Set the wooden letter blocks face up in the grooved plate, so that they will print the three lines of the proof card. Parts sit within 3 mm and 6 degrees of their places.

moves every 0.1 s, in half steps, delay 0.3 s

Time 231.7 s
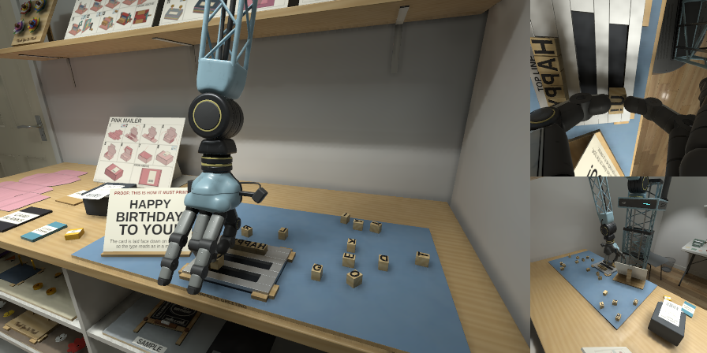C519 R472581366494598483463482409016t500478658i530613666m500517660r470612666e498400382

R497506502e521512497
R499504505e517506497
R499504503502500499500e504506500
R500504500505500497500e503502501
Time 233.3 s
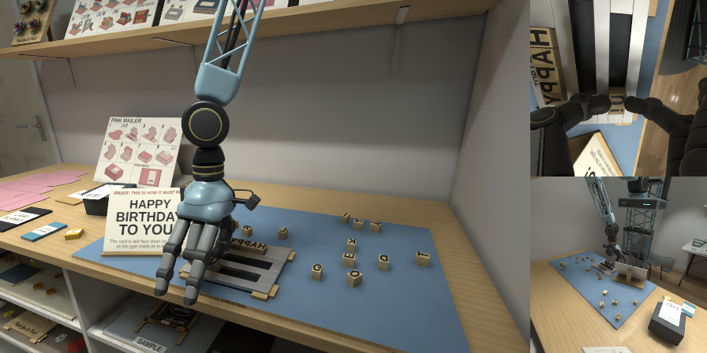C519 R470584366497600491463491408017t500478658i530613666m500518660r470613666e511407379

Rt500498500i500501499m500503500r500501499
Rt500496500i500506495m500505500r500506496
Rt500497500i500509493r500508494
Ri500509493r500508494
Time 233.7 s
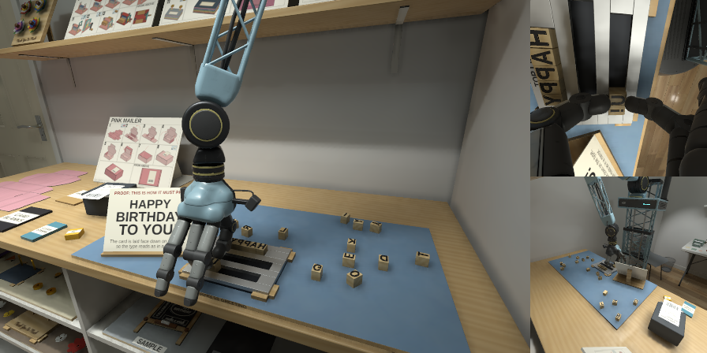C519 R470585366497600491463490408018t500477658i530613666m500518660r470613666e511407379

Ri500506495r500506495
R500494500i500503497r500505496
R500484504i500502498
R500470516500498500500
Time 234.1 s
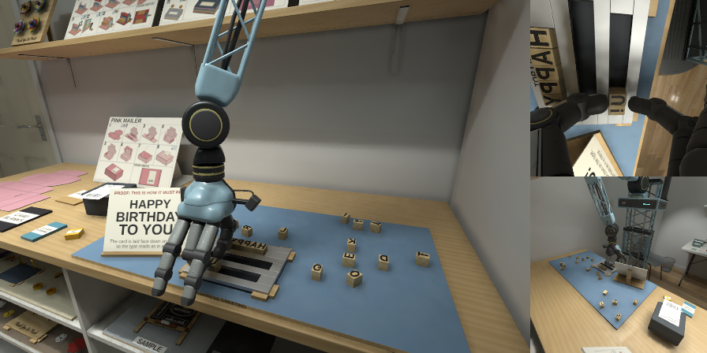C519 R470585366497600491463490408026t500474658i530622659m500523660r470621660e511407379

R503456533500494500500
R503450545499492498500e410424508
R502456547500494500500e428438502
R502464543500494500500e473460493
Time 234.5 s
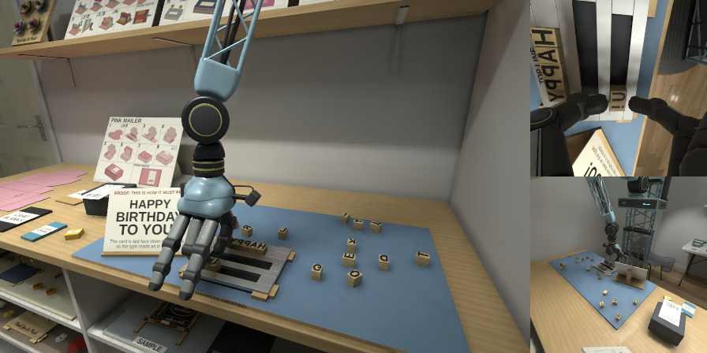C519 R470580368497600491464491407026t500474658i530624657m500523660r470625657e505399379

R503468542500494500500e524478482
R503470542498494501500e551486476
R504464551498496501500e562490471
R499452574e571492466
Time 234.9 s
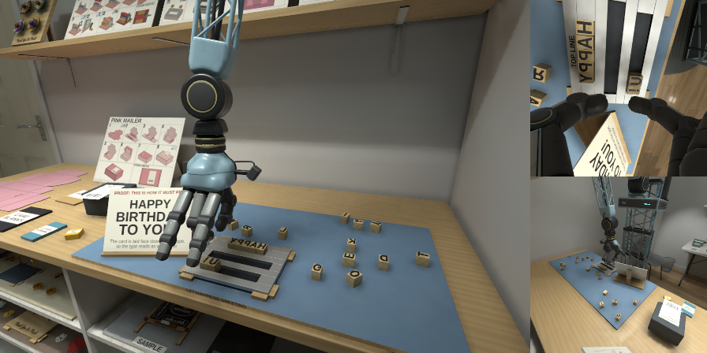C519 R470571379497600491469491405026t500474658i530624657m500523660r470625657e498390378

R491444600500508500500e554492474
R482448614498526501500e527498487
R468460617498548501500e504508502
R452476617500572500500e481516515
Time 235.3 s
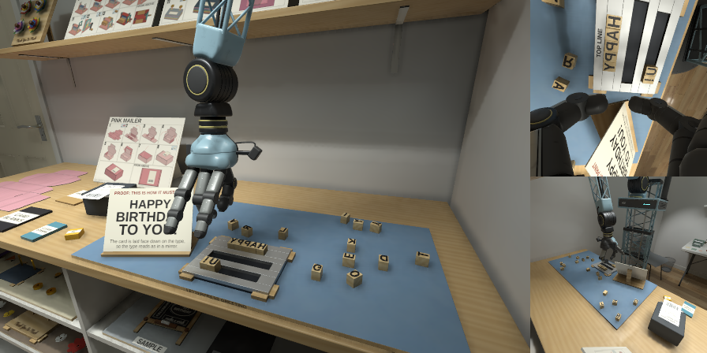C519 R470563390497599490470490405026t500474658i530624657m500523660r470625657e510387372

R442488612500586500500e459520528
R431502604501588502500e438522536
R417514596501572502500
R406528582501540502500
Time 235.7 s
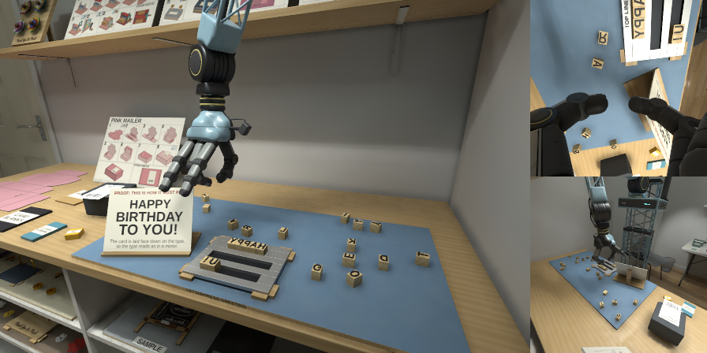C519 R463556414493599491436489424026t500474658i530624657m500523660r470625657e507390374

R396538564501502502500
R390550542503462501500
R387558528503432501500
R385562517501414502500
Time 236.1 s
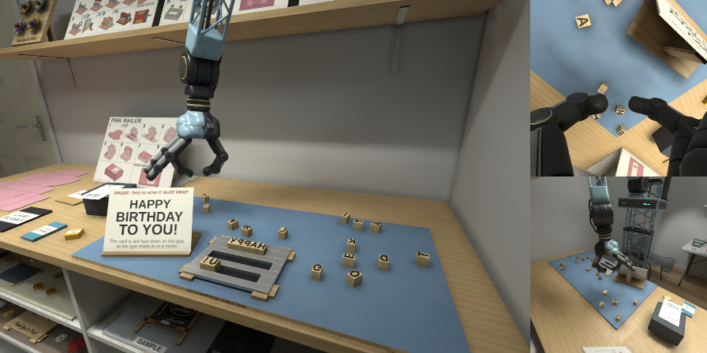C519 R445559432489599493411487456026t500474658i530624657m500523660r470625657e493399383

R391562512500412500500
R404554509502420499500
R421544506503434501500
R445530504501454502500
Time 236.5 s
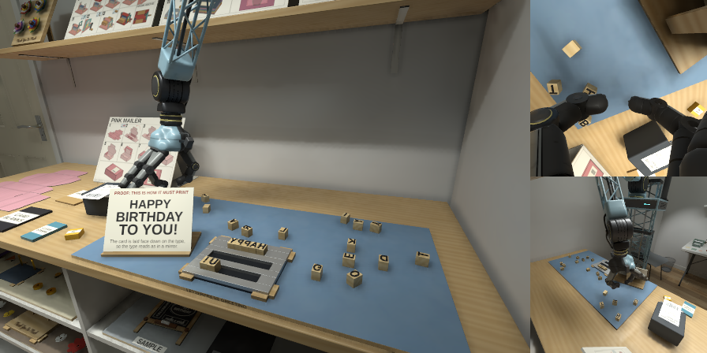C519 R420572438493599487448486416026t500474658i530624657m500523660r470625657e480419391

R469518502500474500500
R488506503502490499500
hold
hold
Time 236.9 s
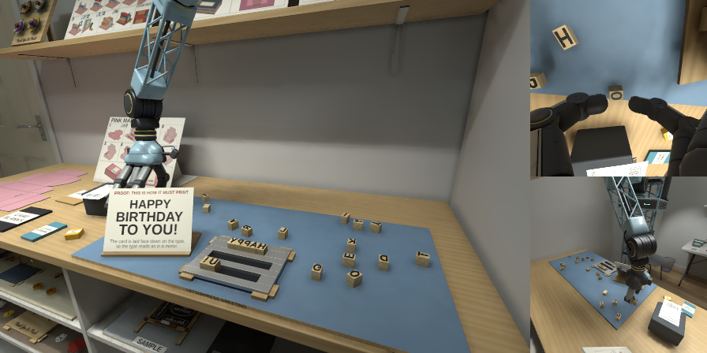C519 R408579439497599486479485403026t500474658i530624657m500523660r470625657e470430393

hold
hold
R502518499
R502536499
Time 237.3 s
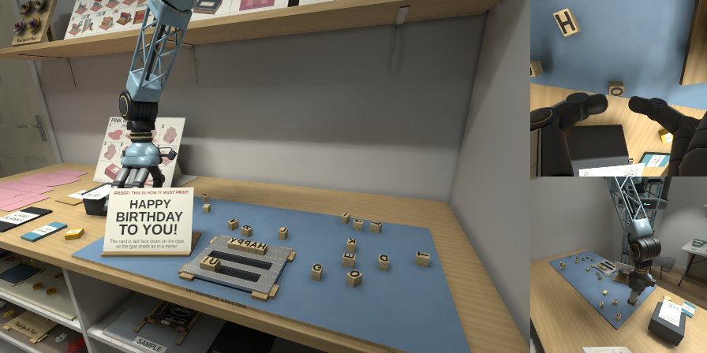C519 R407579439498599486481486403026t500474658i530624657m500523660r470625657e469430393

R501540497
R499526498t500502500m500498500
Rt500505500m500495500
R500502500t500505500m500495500
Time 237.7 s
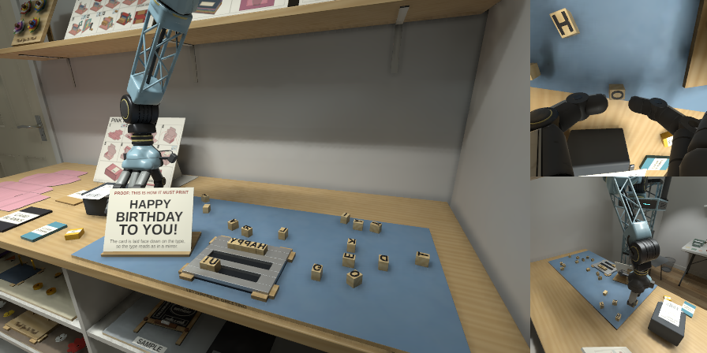C519 R407584439498599486481486403026t500474658i530624657m500523660r470625657e468434393

Rt500504500m500495500
Rt500503500m500496500
Rt500499500i500499501m500498499r500499501
Rt500499499i500495504m500497498r500495505
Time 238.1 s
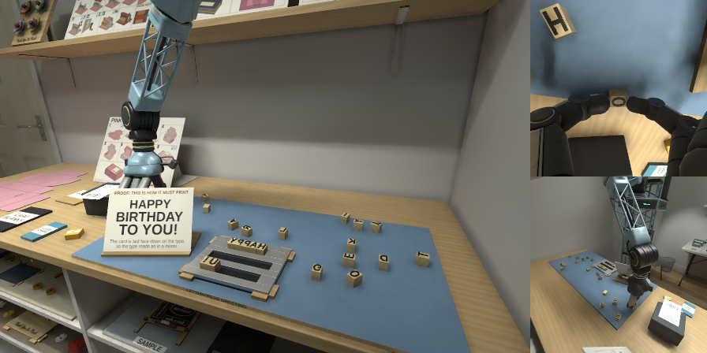C519 R407586439498599486481486403018t500478658i530624657m500519660r470625657e468435393

Ri500493506r500493506
Rt500500499i500493506m500498499
Rt500502500i500494505
Ri500495503r500496503
Ri500497502r500496503
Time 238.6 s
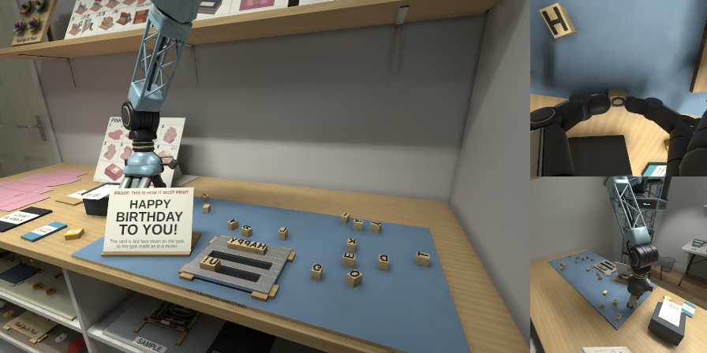C519 R407586439498599486481486403018t500477658i530619661m500518660r470620661e468435393

R503492501m500498500r500496503
R508480502t500501499
R526464508i500499501m500497499
R549456513498498501500t500502499
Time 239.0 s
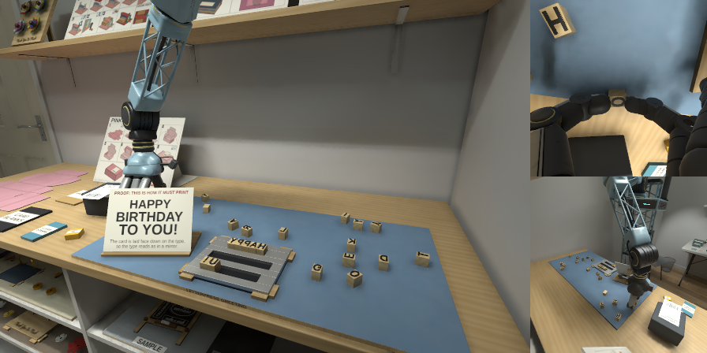C519 R407586439498599487481486403017t500478658i530614666m500518660r470615665e468435393

R586462522e571480491
R616474530498498501500
R633488530498498501500
R635496522
